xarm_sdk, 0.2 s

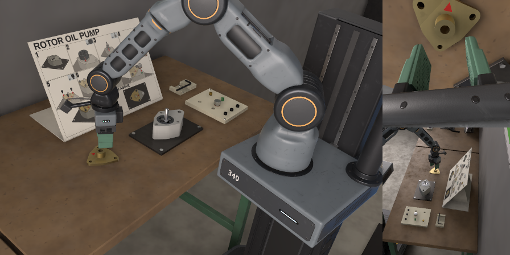R 336 -396 69, 0 0 -100, -46 -89 0, 46. Base. Camera 832 405 737, -61 -58 -55, -74 66 11
arm.set_servo_cartesian([336.5, -396.0, 69.3, 180.0, -0.2, -27.6])
arm.set_gripper_position(420)
base.move(0.0, 0.0, 0.0)

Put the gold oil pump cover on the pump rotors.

arm.set_servo_cartesian([337.5, -396.8, 67.2, 180.0, -0.2, -27.7])
